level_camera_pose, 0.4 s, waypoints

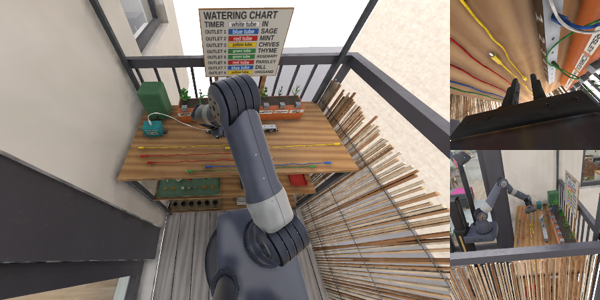R 28 606 544, 60 78 20, 3 -26 96, 26. Base. Camera 697, 0 81 58, 100 0 0
R507651386560578520503474596026 B500500500

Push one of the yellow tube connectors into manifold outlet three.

R531663385570571506492500600026
